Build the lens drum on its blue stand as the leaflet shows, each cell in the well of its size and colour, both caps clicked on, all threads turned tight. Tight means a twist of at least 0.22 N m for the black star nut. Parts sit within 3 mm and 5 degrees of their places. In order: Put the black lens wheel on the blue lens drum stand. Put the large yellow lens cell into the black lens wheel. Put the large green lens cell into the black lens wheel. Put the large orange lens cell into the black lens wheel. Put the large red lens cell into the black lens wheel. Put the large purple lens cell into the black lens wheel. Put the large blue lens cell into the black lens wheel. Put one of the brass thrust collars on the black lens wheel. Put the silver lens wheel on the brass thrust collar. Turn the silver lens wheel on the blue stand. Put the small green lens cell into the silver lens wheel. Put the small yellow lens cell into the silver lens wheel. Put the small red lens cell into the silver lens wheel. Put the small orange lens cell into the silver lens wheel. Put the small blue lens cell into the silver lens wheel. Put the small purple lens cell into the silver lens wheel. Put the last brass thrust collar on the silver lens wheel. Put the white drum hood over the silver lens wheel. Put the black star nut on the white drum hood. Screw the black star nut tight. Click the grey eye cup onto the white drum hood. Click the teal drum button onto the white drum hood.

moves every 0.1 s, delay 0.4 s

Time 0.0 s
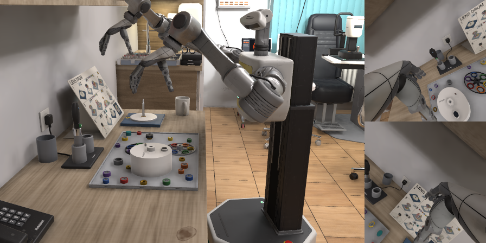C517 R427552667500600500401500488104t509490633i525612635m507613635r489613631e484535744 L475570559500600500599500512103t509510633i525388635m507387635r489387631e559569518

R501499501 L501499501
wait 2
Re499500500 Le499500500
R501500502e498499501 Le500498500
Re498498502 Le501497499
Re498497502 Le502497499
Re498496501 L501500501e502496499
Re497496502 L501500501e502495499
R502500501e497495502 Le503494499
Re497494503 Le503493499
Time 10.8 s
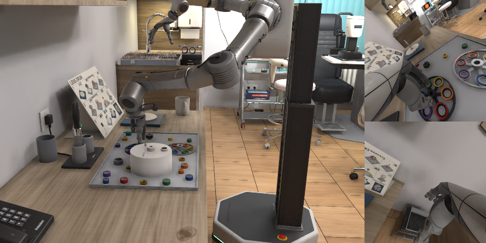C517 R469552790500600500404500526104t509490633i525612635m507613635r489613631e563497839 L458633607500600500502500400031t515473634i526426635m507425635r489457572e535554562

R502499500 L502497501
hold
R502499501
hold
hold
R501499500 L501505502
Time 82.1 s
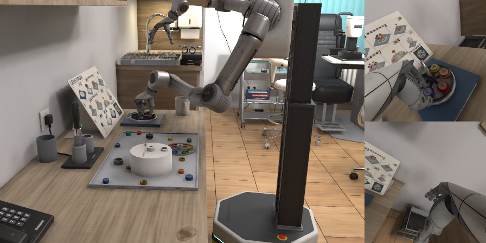C517 R470552791500600500404500526104t509490633i525612635m507613635r489613631e563497839 L455634700508599514589500454015t515472634i516430635m507451567r489454560e535592618

L502480493t500502500i500497500m500500507r500502507
L505477483500499500500m500500503r500501505
L509482471500496500500m500500502
L513488458500492500500m499500502r500500502
L516493451500489499500
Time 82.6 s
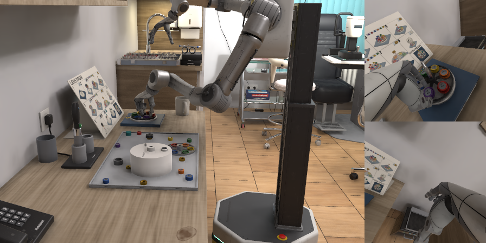C517 R470552791500600500404500526104t509490633i525612635m507613635r489613631e563497839 L455633700508599514589500454018t515473634i516426635m507452572r489455564e535592618

L516497446500486499500m500500502
L516500445500484500500m500500502
L517501445499482500500m500500502
L517501444499481500500
L517499445500480500500
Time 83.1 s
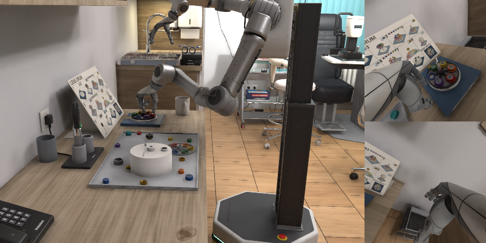C517 R470552791500600500404500526104t509490633i525612635m507613635r489613631e563497839 L460624685506599515593500463021t514475634i517423635m506453578r489457571e542593607

L517498445500478500500e535502484
L516496445499477499500e533502488
L516495445499477499500e532502492
L516494445499476500500e531502495
L517493445499475500500e528501496
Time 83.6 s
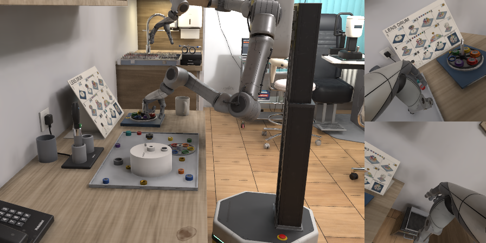C517 R470552791500600500404500526104t509490633i525612635m507613635r489613631e563497839 L469624657501599517600500494021t514475634i517423635m507453580r489457571e563596595

L517491446499475500500
L516490446499475500500
L516491446499475500500
L516493446499475499500
L516496445499476499500e515499499
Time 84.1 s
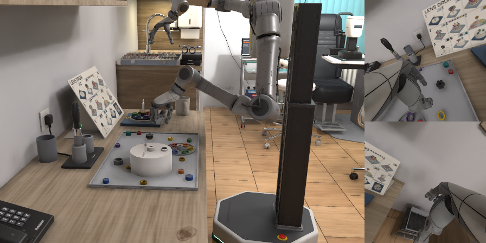C517 R470552791500600500404500526104t509490633i525612635m507613635r489613631e563497839 L477621632495599516595500531021t514475634i517423635m507453580r489457571e580596591

L516499445499476500500e514498498
L516501445499477500500
L517504445499477500500
L516507445499478500500
L516510446499480499500e508498498
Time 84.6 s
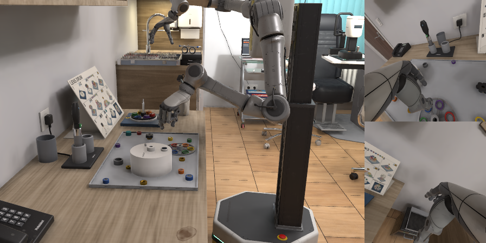C517 R470552791500600500404500526104t509490633i525612635m507613635r489613631e563497839 L487617602489599512571499571021t514475634i517423635m507453580r489457571e591596592

L516512447500482499500e507497496
L516514446499483500500e507497496
L516516447499484500500e507497496
L516517448499486500500e505496494
L514518452499490500500e506495493
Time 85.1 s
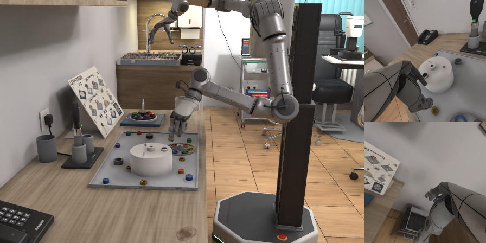C517 R470552791500600500404500526104t509490633i525612635m507613635r489613631e563497839 L495619577485599507542500591021t514475634i517423635m507453580r489457571e598596592

L513519458499494500500
L510518469
L507516480
L504510490
hold
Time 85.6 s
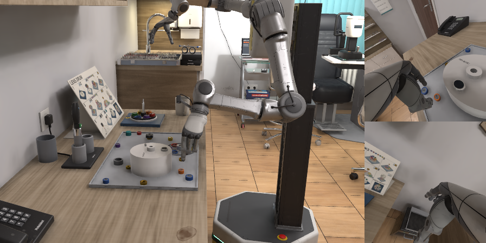C517 R470552791500600500404500526104t509490633i525612635m507613635r489613631e563497839 L504626551485599503516499599021t514475634i517423635m507453580r489457571e602593589

hold
hold
hold
hold
L501500501
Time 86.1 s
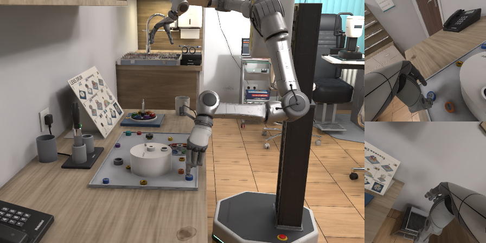C517 R470552790500600500404500526104t509490633i525612635m507613635r489613631e563497839 L508634539485599502513500599021t514475634i517423635m507453580r489457571e604592587

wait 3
L501505500
L502511501
L502514501
L501512501
L501509500t501497500i500504500
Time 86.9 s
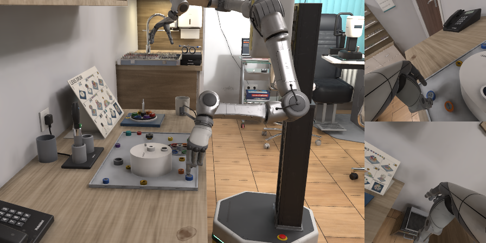C517 R470552791500600500404500526104t509490633i525612635m507613635r489613631e563497839 L508634540485599502513500599021t514475634i517423635m507453580r489457571e604592588

L501505500
L501502500t501497500i500504500
Lt500497501i499504500
Li499504500
Lt501497500i500505500
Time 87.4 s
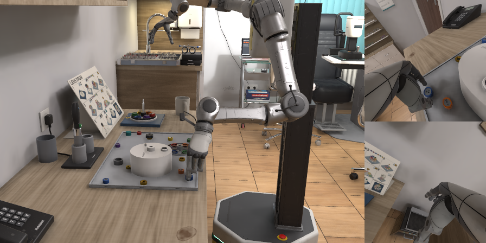C517 R470552791500600500404500526104t509490633i525612635m507613635r489613631e563497839 L508640540485599502513500599020t514475634i517424635m507453580r489457571e604593590

Lt501495500i501505500
Lt500498500i500502500
L501498500t501493498i501507498m500500499r500499499
L501491502t501487496i502513496m500500496r500500497e500498496
L501483507t501484495i502516495r500500497e501498496
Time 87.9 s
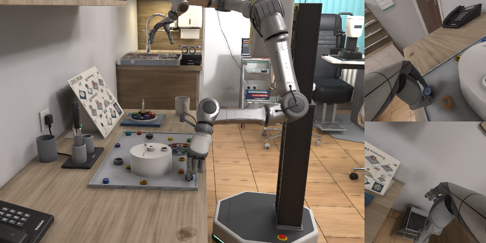C517 R470552791500600500404500526104t509490633i525612635m507613635r489613631e563497839 L508641540485599502513500599013t515471634i516429636m507453580r489457571e604593590

L502480519500502500500t501484495i502515495m500500497r500500497e503500501
L502482532500504500500t501484496i502516495m500500497r500500497e506503507
L501486545500508500500t501484496m500500497r500500497e508504511
L499490553500512500500t501484496m500500497r500500497e508504512
L496494557501515500500t501484495m500500497r500499497e507503510
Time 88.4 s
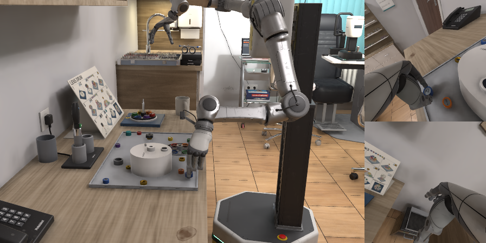C517 R469552791500600500404500526104t509490633i525612635m507613635r489613631e563497839 L508638541485599502513500599011t515469634i517431635m507453577r489457569e605593589

L494496557501517500500t501484495m500500497r500499497
L492497556501519500500t501484495m500500497r500499497
L491497556501520500500t501484496m500500497r500499498e499502503
L490498557501521500500t501484496m500499498e496501500
L489498556501522500500t501484496r500498499e492501498
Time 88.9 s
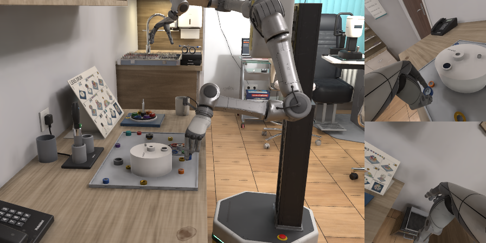C517 R470552791500600500404500526104t509490633i525612635m507613635r489613631e563497839 L507631564485599504528501596010t515469634i516431635m507453572r489456564e609595594

L487498556501524500500t501484495m500499499e488501497
L485497556501525500500t501484495e483501495
L484497555501525500500t501484495e478502494
L484497554501525500500t501484496e474502494
L483497554501525500500t501484496e470502494
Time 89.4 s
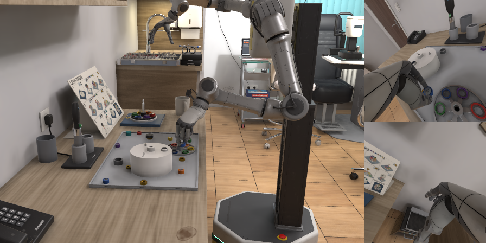C517 R470552791500600500404500526104t509490633i525612635m507613635r489613631e563497839 L500630593488599508559501580011t515469634i516431635m507452568r489454561e608596596

L481497554501525500500t501484496e465501495
L480497554501526500500t501484495
L479497554501526500500t501484495
L479497553501525500500t501484495
L477497553502524500500t501484496
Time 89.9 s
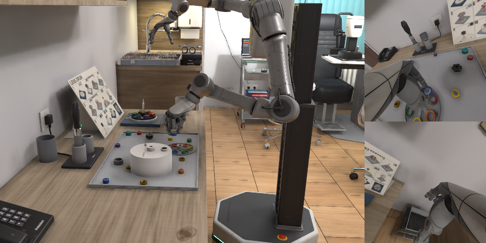C517 R470552791500600500404500526104t509490633i525612635m507613635r489613631e563497839 L491628621493599513588500548011t515469634i516431635m507451567r489453560e597597593

L476497552502523500500t501484496
L475497551501523500500t501484496
L474496551501522501500t501484495
L473496550501521501500t501484495
L472496550501519500500t501484495
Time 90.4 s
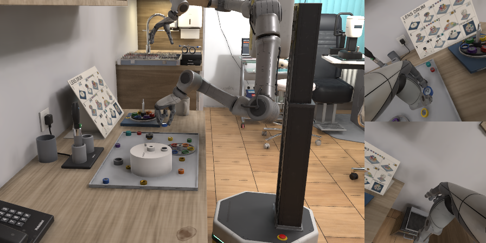C517 R470552791500600500404500526104t509490633i525612635m507613635r489613631e563497839 L479627648500599515600500506011t515469634i516431635m507451567r489453560e576597593

L470496549501518500500t501484496
L468497549501517500500t501484496
L468498547501515501500t501484496
L468499542501510501500t501484495
L470502537501507501500t501484495
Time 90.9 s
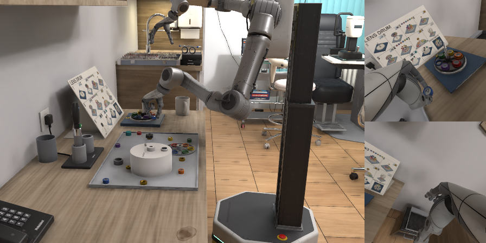C517 R470552791500600500404500526104t509490633i525612635m507613635r489613631e563497839 L465626674506599514595499469011t515469634i516431635m507451567r489453560e550594600

L477506527t501484495
L484508517t501484496
L492505507t501484496
L497501501t501484496
Lt501484495
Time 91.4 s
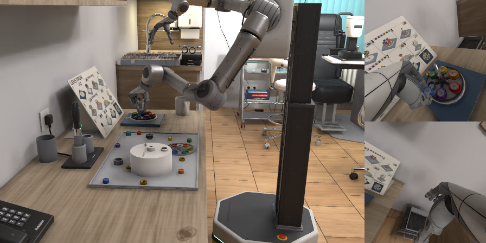C517 R469552791500600500404500526104t509490633i525612635m507613635r489613631e563497839 L448627697509599513585499448011t515469634i516431635m507451567r489453560e528587615

Lt501484495
Lt501484495
Lt501484496
Lt501484496
L501499498t501484496
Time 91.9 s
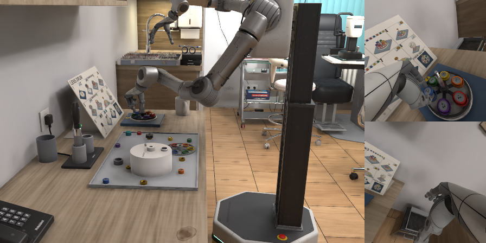C517 R470552791500600500404500526104t509490633i525612635m507613635r489613631e563497839 L443629701509599513585500447011t515469634i516431635m507451567r489453560e525586620

Lt501484495
Lt501484495
Lt501484495
L500499499t501484496
L500501499t501484496
L501506499501500500500t501484496e498499499
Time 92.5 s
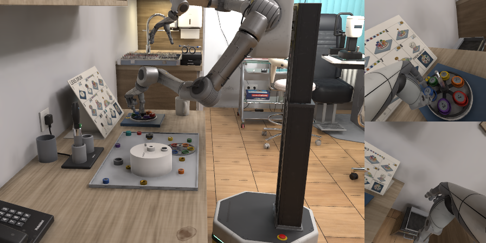C517 R470552791500600500404500526104t509490633i525612635m507613635r489613631e563497839 L443629701508599513585500447011t515469634i516431635m507451567r489453560e525586620

L501509499502500499500t501484495
L501509498t501484495
L501507498t501484495
L501505499t501484496
L501503499t501484496
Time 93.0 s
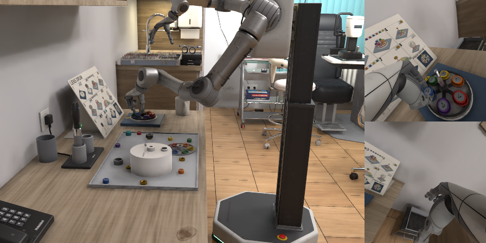C517 R470552791500600500404500526104t509490633i525612635m507613635r489613631e563497839 L443630701508599514585500447011t515469634i516431635m507451567r489453560e525586620

Lt501484496
Lt501484495
L501500500t501484495
Lt500492498i501508498
Lt500500501i500501500
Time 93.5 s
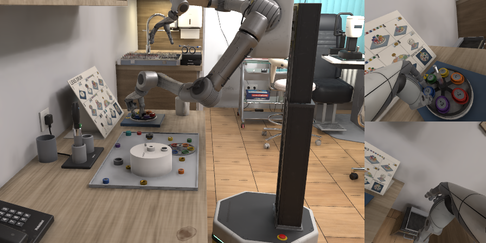C517 R470552791500600500404500526104t509490633i525612635m507613635r489613631e563497839 L443634701509598515585500447011t515469634i516431635m507451567r489453560e525586620

L501499498t500501500i500499500
L501498498
Lt500500499i500499500
L500498499t500501500i500499500
Lt499504500i500495500m500500501
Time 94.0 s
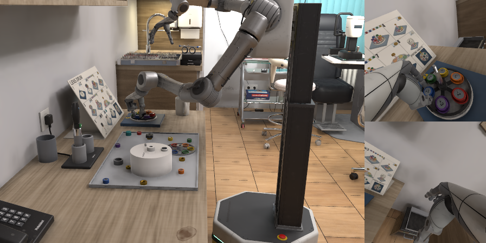C517 R470552791500600500404500526104t509490633i525612635m507613635r489613631e563497839 L443634701509598515585500447012t515470635i516431636m507451567r489453560e525587620

Lm500500502r500502505
Lt500502500i500497500m500502508r500503507
L501495499m500501509r500503507
L501486499m500501508r500501506
L501475499m500501504
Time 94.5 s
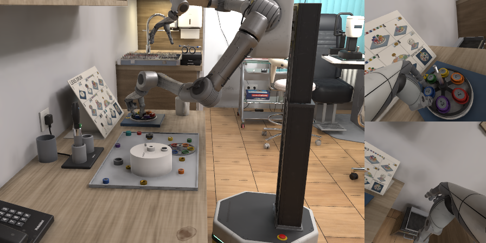C517 R470552791500600500404500526104t509490633i525612635m507613635r489613631e563497839 L443634701509598515585500447018t515473634i516426636m507451568r489453561e525586620

L501465499m500500502
L501458500m500499502r500500501
L500454500
L500462499
L501479499
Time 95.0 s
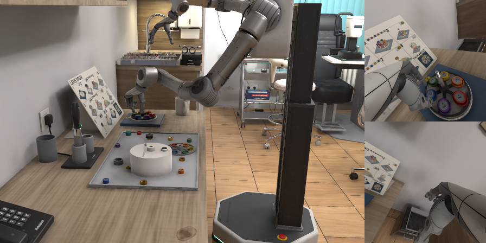C517 R470552791500600500404500526104t509490633i525612635m507613635r489613631e563497839 L443627701509598515585500447019t515474634i516424636m507454578r489456571e524586619

L501493499
hold
hold
Lt500501500i500499500
Lt499507501i500491501
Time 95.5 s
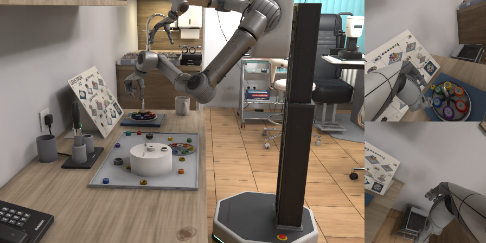C517 R470552791500600500404500526104t509490633i525612635m507613635r489613631e563497839 L443611701509598515585500447019t515474634i516424636m507453580r489457571e520581617

Lt496520502i499478502
Lt495529500i500470499
Lt496527497i501475497
Lt498516497i501486497
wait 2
Lt500501500
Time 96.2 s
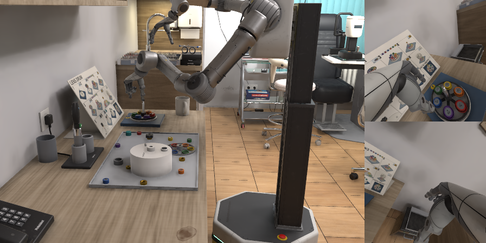C517 R470552791500600500404500526104t509490633i525612635m507613635r489613631e563497839 L443611701509598515585500447050t511494636i516402637m507453580r489457571e519581617

L501494498t501496501i500503501
L502484497t501492501i499506501
L504478490t502489501i500509501
L509482480500501500500i500510500
L514491467500502500500i500510500
L519500457500503499500t501497498i500510497
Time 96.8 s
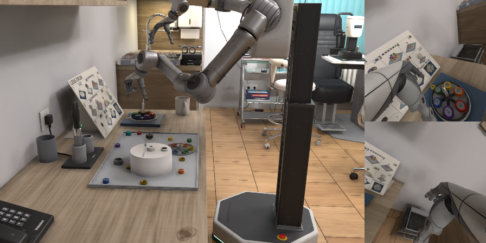C517 R470552791500600500404500526104t509490633i525612635m507613635r489613631e563497839 L443609701509598515585500447071t509508634i517390635m507453580r489457571e519581617

L521506451500504499500t501494499i500510494
L522510448500504499500t502491496i500509491
L522513448500505499500t502491493i500509491
L522513448500506498500t502490490i500509494
L522513448500506498500t502491492i501509498
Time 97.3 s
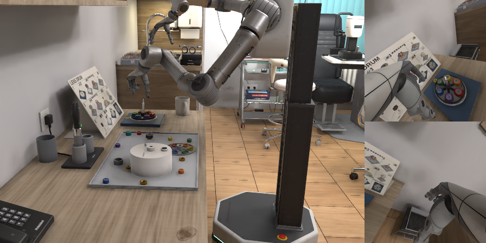C517 R470552791500600500404500526104t509490633i525612635m507613635r489613631e563497839 L450604687509598515583500445050t511496634i516408634m507453580r489457571e523581606

L522513448500506498500t502490495i500503499
L522514448500506498500t501492498i500503500
L522513449499507499500t499503503i501503499
L522513449499507499500t498507502i500501500
L522512449500506498500t500503499
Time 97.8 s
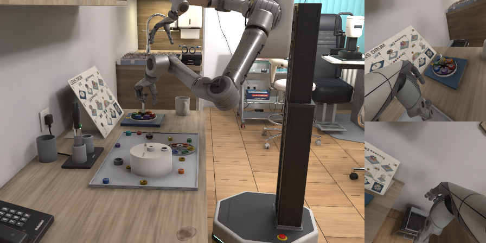C517 R470552791500600500404500526104t509490633i525612635m507613635r489613631e563497839 L461610664512598514579499438028t514482624i517422624m507453580r489457571e539579583

L522513449500506498500t501497498i500500501
L522513449500506498500
L522513449499506499500t501495500e524477476
L522512449499506499500t500497499i500503499e523478479
L522513449499506499500t501493498i501507497m500500497r500500498
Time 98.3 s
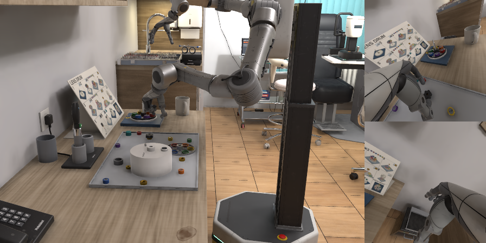C517 R470552791500600500404500526104t509490633i525612635m507613635r489613631e563497839 L473617638515598512571498430027t514481624i517424623m507453580r489457571e555569563

L522513450500505498500t501498500i500499500m500501500r500500501
L522513450500505498500r500500501
L522513450499504499500r500500501
L521514451499503499500
L519516456499502499500
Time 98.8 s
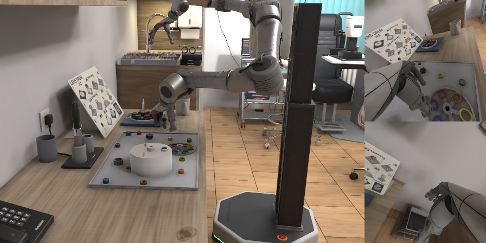C517 R470552790500600500404500526104t509490633i525612635m507613635r489613631e563497839 L487625609518598509562496422016t516473621i518429622m507453578r489457570e569556550

L516516465
L512517476499501500500
L507513486
L503507494
hold
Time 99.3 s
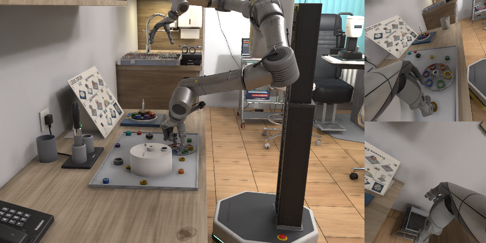C517 R470552790500600500404500526104t509490633i525612635m507613635r489613631e563497839 L498633585520598508558495418018t516474622i517425624m507454580r489457571e579548545

hold
hold
hold
hold
L501498501
hold
